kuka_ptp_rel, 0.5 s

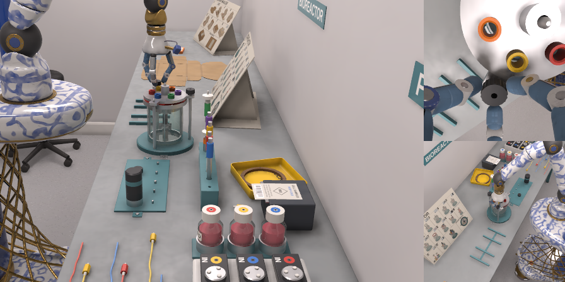R joints -8 23 28 116 -15 44 -162, 402 208 198, 0 0 -100, -89 -45 0, 29, tips 0 -23 147, 20 11 147, -20 12 147. Torso joints 579. Base. Camera 705 -1297 668, -7 91 -41, 100 9 3

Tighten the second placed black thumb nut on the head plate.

PTP_REL {A1 -0.47, A2 0.48, A3 -0.40, A4 0.07, A5 -0.26, A6 -0.54, A7 1.32}
GRIP(6.6)
SET_thumb({thumb_x 0.0, thumb_y 9.6, thumb_z -4.4})
SET_index({index_x -11.1, index_y -6.8, index_z -6.5})
SET_middle({middle_x 11.1, middle_y -5.9, middle_z -6.4})
